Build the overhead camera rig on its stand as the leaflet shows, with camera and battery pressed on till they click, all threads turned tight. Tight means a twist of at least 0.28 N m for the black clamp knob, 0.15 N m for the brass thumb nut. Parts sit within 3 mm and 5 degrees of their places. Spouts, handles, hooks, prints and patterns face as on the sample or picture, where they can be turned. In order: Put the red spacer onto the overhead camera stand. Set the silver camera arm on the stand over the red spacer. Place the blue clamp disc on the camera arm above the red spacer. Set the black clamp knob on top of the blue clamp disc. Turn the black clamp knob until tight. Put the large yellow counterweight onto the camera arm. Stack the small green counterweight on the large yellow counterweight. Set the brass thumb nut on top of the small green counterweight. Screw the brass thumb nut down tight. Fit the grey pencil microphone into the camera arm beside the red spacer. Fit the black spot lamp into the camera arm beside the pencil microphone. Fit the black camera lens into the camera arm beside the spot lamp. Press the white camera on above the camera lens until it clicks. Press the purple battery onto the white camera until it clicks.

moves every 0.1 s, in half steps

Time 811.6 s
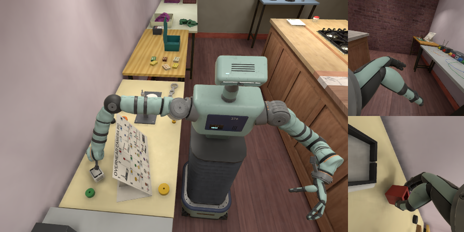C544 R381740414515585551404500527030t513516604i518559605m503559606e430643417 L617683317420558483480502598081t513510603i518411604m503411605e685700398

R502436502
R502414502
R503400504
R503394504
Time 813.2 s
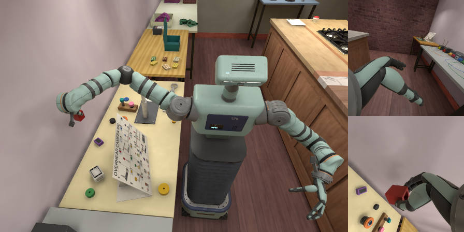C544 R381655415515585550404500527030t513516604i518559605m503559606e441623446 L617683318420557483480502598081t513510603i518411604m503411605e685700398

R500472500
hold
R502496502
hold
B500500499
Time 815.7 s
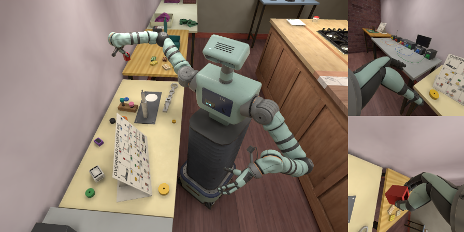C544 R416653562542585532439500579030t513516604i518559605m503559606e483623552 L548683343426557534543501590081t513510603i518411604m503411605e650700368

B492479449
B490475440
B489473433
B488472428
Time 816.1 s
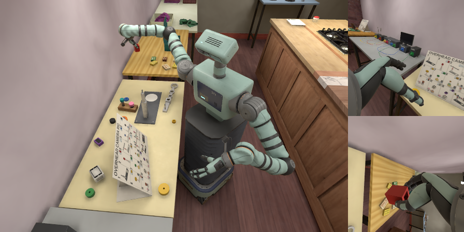C544 R431653600547585524454500589030t513516604i518559605m503559606e495623577 L521683362433557547558502581081t513510603i518411604m503411605e626700367

B488471426
B488471428
B489472431
B490475438
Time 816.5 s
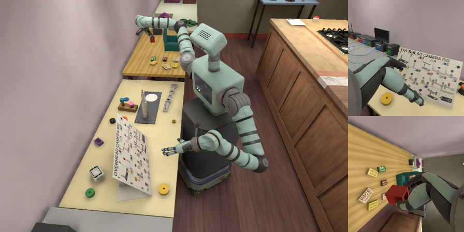C544 R458653641551585513475500597030t513516604i518559605m503559606e516623605 L494683389445558560575502567081t513510603i518411604m503411605e597700371

B491479446
Rt500513498i499493499m501494498 B493483457
B495487469
B497492482
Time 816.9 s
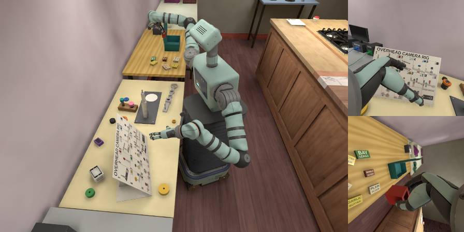C544 R480653664553585506489500599030t513516605i518559605m504559605e532623619 L480683408454558567583502556081t513510603i518411604m503411605e580700376

hold
hold
hold
hold
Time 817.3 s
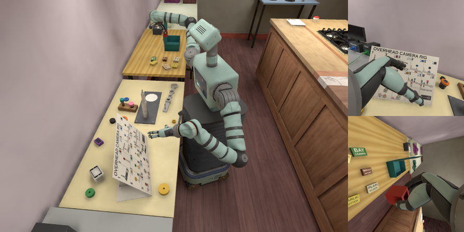C544 R481653664553585505490500599030t513516605i517559605m504559605e533623621 L479683409454557568584501555081t513510603i518411604m503411605e579700377

hold
hold
hold
hold
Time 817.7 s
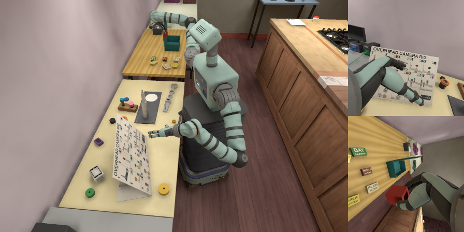C544 R481653665553585505490500599030t513516605i517559605m504559605e533623621 L479683410454558568584502555081t513510603i518411604m503411605e579700377

hold
hold
R499494478500490500500
R494490456500478500500
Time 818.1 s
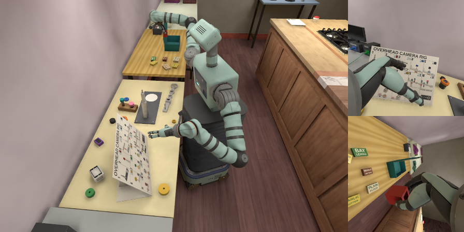C544 R481653663553585507487500599030t513516605i517559605m504559605e534623620 L479683410454558568584502555081t513510603i518411604m503411605e579700377

R490486439500470500500
R489484429500466500500
R488486425500464500500e522502499
R488486425498464500500e518506502
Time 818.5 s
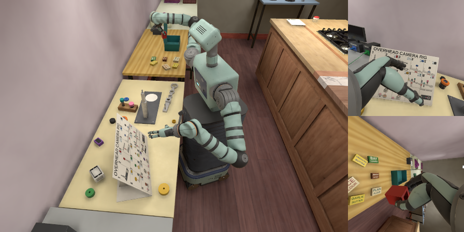C544 R478651649549584521462499593030t513516605i517559605m504559605e539622620 L479683410454557568584502555081t513510603i518411604m503411605e579700377

R488486425498464500500e514504500
R488486425498464500500e508504501
R486486425498464500500
R486486425498464500500
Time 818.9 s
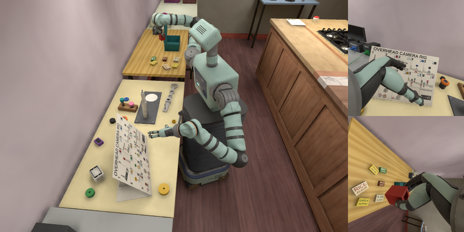C544 R474648633542585533438500579030t513516605i517559605m504559605e542622620 L479683410454557568584502555081t513510603i518411604m503411605e579700377

R488488425498462500500
R488490425500462500500e491508505
R488492425498464500500e483510506
R488492427498464500500e478508505
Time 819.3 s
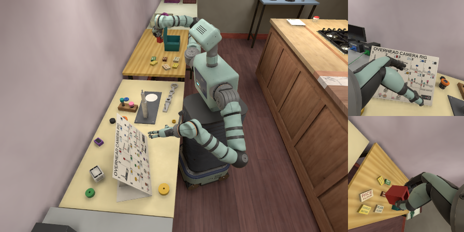C544 R471647616531585544418500558030t513516605i517559605m504559605e540624620 L479683410454557568584502555081t513510603i518411604m503411605e579700377

R488492427498464498500e474506505
R488492425498462500500e471506506
R488494425500462500500e466506504
R488496425500464500500e460506505
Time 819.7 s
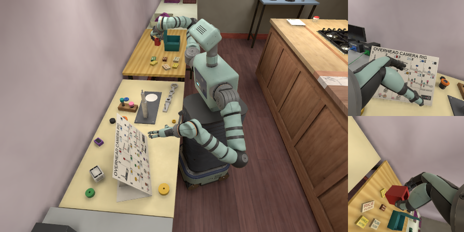C544 R468646600518584551405500533030t513516605i517559605m504559605e534625621 L479683410454557568584502555081t513510603i518411604m503411605e579700377

R488498427498464500500
R488496427498462498500
R488496427498462500500
R488498425498462500500
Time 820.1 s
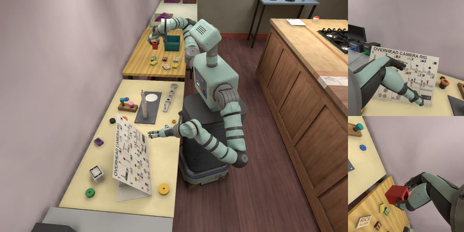C544 R464646584503584554400500505030t513516605i517559605m504559605e524626621 L479683410454557568584502555081t513510603i518411604m503411605e579700377

R488498425498462500500
R488498427498462500500
R488498427500462500500
R488498427500462500500
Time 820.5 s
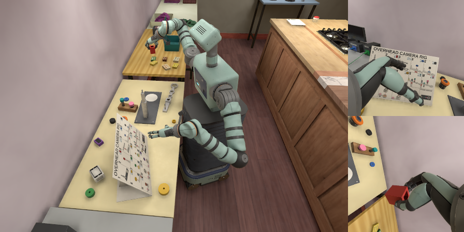C544 R461646568488584552403501477030t513516605i517559605m504559605e512626619 L479683410454557568584502555081t513510603i518411604m503411605e579700377

R489502429498464500500
R489506431498464498500
R489510431500462500500
R489512431500462500500e455504482
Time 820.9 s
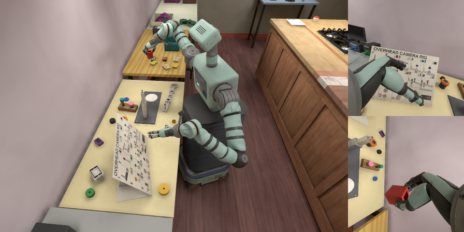C544 R458648552474584547413501451030t513516605i517559605m504559605e499627615 L479683410454557568584502555081t513510603i518411604m503411605e579700377

R489516433498462500500
R489518435498462500500
R489522435498462500500
R489524435498464500500
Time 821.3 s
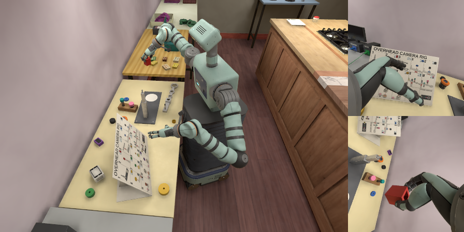C544 R455653537462585538431501428031t513516605i517559605m504559605e490630610 L479683410454557568583502555081t513510603i518411604m503411605e579700377

R488526437498464500500
R488528437500462500500
R490530437500462500500
R490530439498462500500
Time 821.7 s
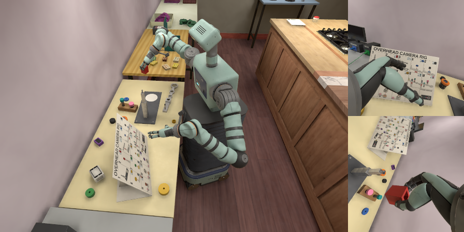C544 R451659522454585526453502412031t513516605i517559605m504559605e480636604 L479683410454557568583502555081t513510603i518411604m503411605e579700377

R488530439498462500500
R488530439498462500500
R488530437498464500500
R488530441500466500500
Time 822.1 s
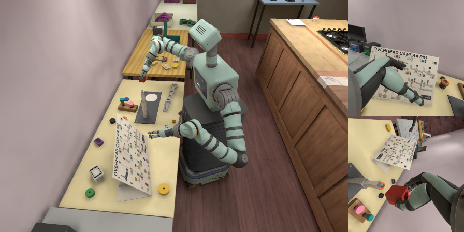C544 R448667508448585511480501402031t513516605i517559605m504559605e472647597 L479683410454557568583502555081t513510603i518411604m503411605e579700377

R491532461500476500500
R497532480498488500500
R501518494498494500500
R502504502
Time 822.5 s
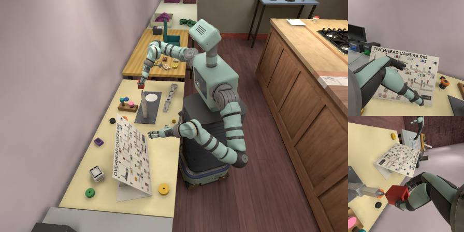C544 R447673502448585505492501400031t513516605i517559605m504559605e469653593 L479683409454557568584502555081t513510603i518411604m503411605e579700377

hold
hold
R503512504500498500500
R503528506
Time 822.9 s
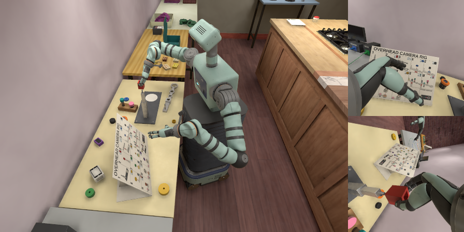C544 R447675502448585504493501400031t513516605i517559605m504559605e469655594 L479683409454557568584502555081t513510603i518411604m503411605e579700377

R503540506500498500500
R501544504e504538501
R502536502
R502524500
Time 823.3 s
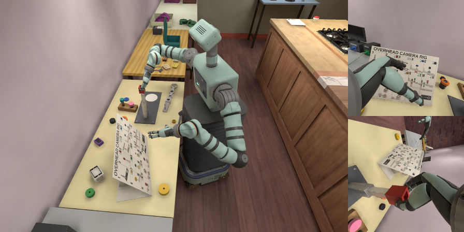C544 R447684503448585504494501400031t513516605i517559605m504559605e470661595 L479683410454557568584502555081t513510603i518411604m503411605e579700377

R502516500
R502512502
R502506502
hold
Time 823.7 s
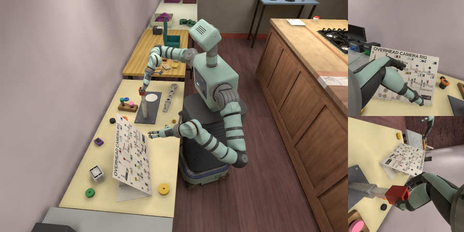C544 R447687503448585504494501400031t513516605i517559605m504559605e471664596 L479683409454557568584502555081t513510603i518411604m503411605e579700377

R502498502
hold
R502500502
R502514502
R502532500
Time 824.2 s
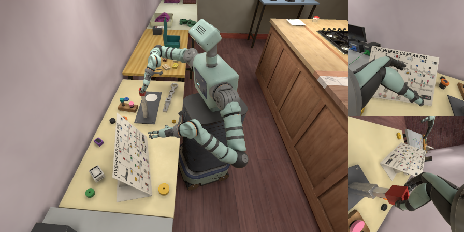C544 R447689503448585504494501400031t513516605i517559605m504559605e471665596 L479683409454557568584502555081t513510603i518411604m503411605e579700377

R502544500
R502548502
R502544502
R502538502
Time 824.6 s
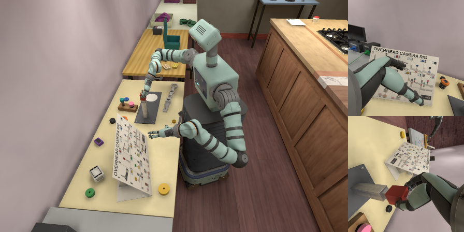C544 R447699503448585504494501400031t513516605i517559605m504559605e473672596 L479683410454557568584502555081t513510603i518411604m503411605e579700377

R502526502
R502514502
hold
hold
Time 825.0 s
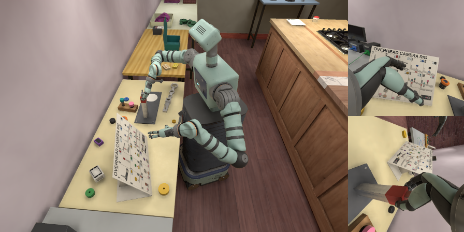C544 R447704503448585504494501400030t513516605i517559605m504559605e474675596 L479683410454557568584502555081t513510603i518411604m503411605e579700377

Rt500510498i500495499m499495498
Rt500503500i500498500m500498500
Rt500499500i500501500m500501500
Rt500499500m501502500
Rt500499500i500502500m500502500
Rt500498500i500503500m500503500
Rt500495500i500507500m500507500
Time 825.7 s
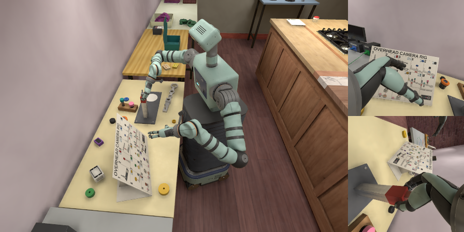C544 R447704503448585504494501400035t513513605i517561606m504561605e474675596 L479683409454557568584502555081t513510603i518411604m503411605e579700377

Rt500493500i500508500m500508500
Rt500496500
R502498502t500499500
hold
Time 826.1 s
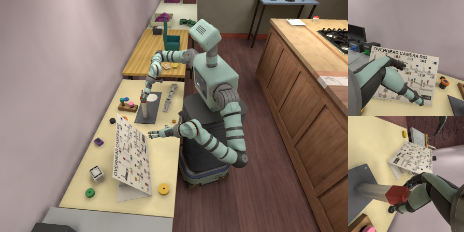C544 R447704503448585504494501400048t513509605i518569606m504569605e474675596 L479683409454557568584502555081t513510603i518411604m503411605e579700377

Rm499501500
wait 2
R502482500
R502462500
R502444502
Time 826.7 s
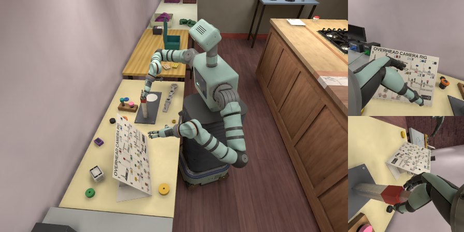C544 R447699503448585504494501400048t513509605i518569606m503570605e473672596 L479683410454557568584502555081t513510603i518411604m503411605e579700377

R502430502t500497500i500504500m500503500
R502426502t500494500i500506500m500506500
R500430502i500506500
R500444500
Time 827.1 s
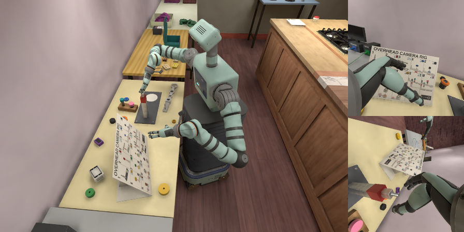C544 R447684503447585504494501400058t513504605i518575606m503575605e471662596 L479683409454557568584502555081t513510603i518411604m503411605e579700377

R502460500
R502480502
hold
hold
R502496502500502502500
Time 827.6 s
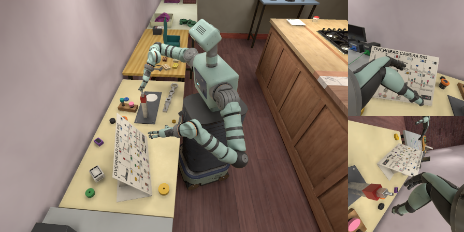C544 R447680503448585504494501400060t513503605i518576606m503576605e470658595 L479683409454557568584502555081t513510603i518411604m503411605e579700377

hold
R502492500 L502490502e509476489
R504478501e506472503 L504476501e525430473
R504458501e513444506 L504460501500500502500e530394468
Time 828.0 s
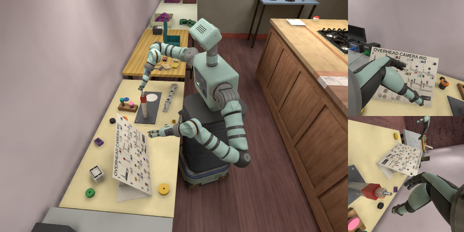C544 R447678503447585504493501400060t513503605i518576606m503576605e470655595 L479681410454557568584502555081t513510603i518411604m503411605e582693374

R504448503e515434504 L506448501e527380472
R504446503e514434502 L504446501e519382477
R502450502e512440500 L500450500e512392482
R498460500e510450501 L498460500e509406489
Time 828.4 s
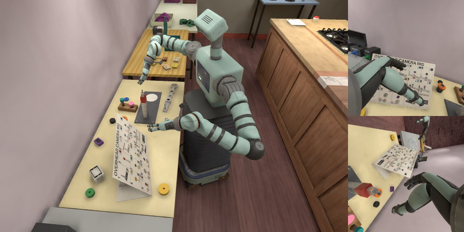C544 R448667503447584505493501400060t513503605i518576606m503576605e473640596 L480669410454557568584502555081t513510603i518411604m503411605e587667369

R496476501e510460501 L498476500500500498500e507422493
R498492500e506478501 Le501450496
hold
hold
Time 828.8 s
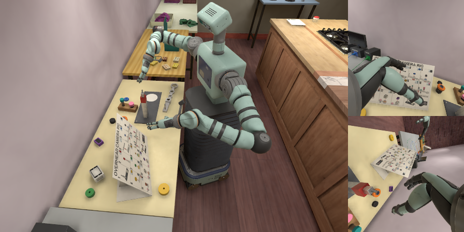C544 R447664503447585504493501400060t513503605i518576606m503576605e475635596 L479667410454557568584501555081t513510603i518411604m503411605e588656368

hold
hold
R512512513499500496500
R523530523499502492500
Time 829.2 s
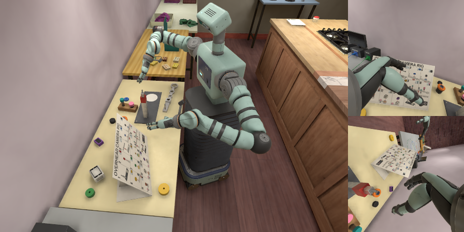C544 R448666503448585504493501400060t513503605i518576606m503576605e475635597 L479667409454557568584501555081t513510603i518411604m503411605e588656368

R535550536498504488500
R542566547496504484500
R545572551496504482500
R547574550497504480500
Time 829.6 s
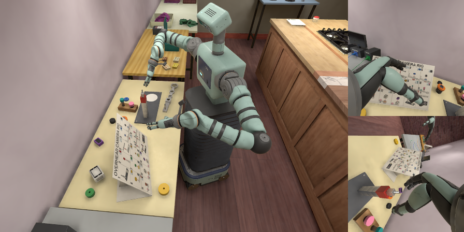C544 R456680512458591504490499400060t513503605i518576606m503576605e483639607 L479667409454557568584501555081t513510603i518411604m503411605e588656368

R547576550497506480500
R547576550497506480500
R547574550497504480500
R547576550498504482500
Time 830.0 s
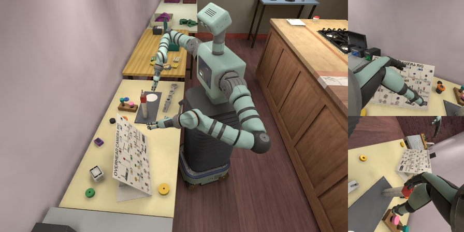C544 R467697523472596503486499401060t513503605i518576606m503576605e494641616 L479667410454557568584502555081t513510603i518411604m503411605e588656368

R547576550498506482500
R547576550498506482500
R547576550497504480500
R547574550498504482500
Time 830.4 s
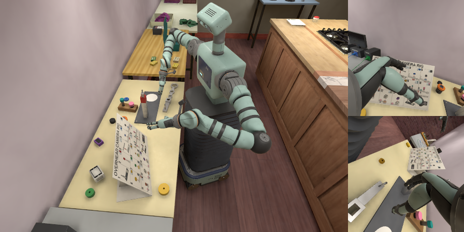C544 R478715534486599501482499402060t513503605i518576606m503576605e503642622 L479667410454557568584502555081t513510603i518411604m503411605e588656368

R545574549498506482500
R542570547498506482500
R535552536498504486500
R523532523499502492500
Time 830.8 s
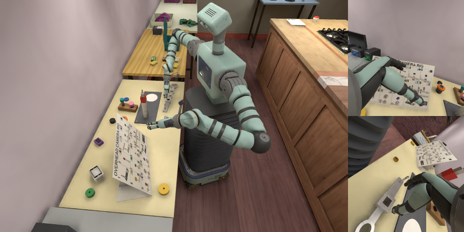C544 R487730544498600499478499402060t513503605i518576606m503576605e508644624 L479667410454557568584502555081t513510603i518411604m503411605e588656368

R511516511501500496500 L502498500
hold
hold
hold
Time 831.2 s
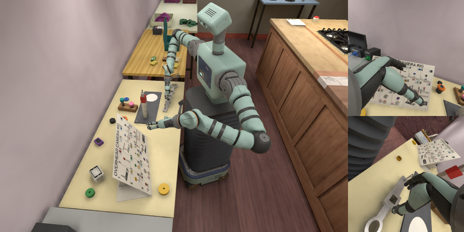C544 R488733545500600500478500402060t513503605i518576606m503576605e508645624 L479667409454557568584502555081t513510603i518411604m503411605e588656368

R502510502
R502526502
R502530502
R502528502t500501500i500499500m500497500
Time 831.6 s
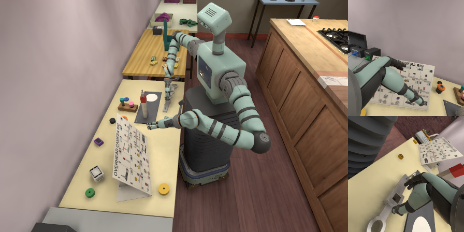C544 R488738546500600500478500402060t513503605i518576606m503576605e508649624 L479667410454557568584502555081t513510603i518411604m503411605e588656368

R502526500m500499500
R502522500t500509500i500495500m500497500
R502518502t500503500i500497500m500496500
R502516500t500503500i500497500m500495500
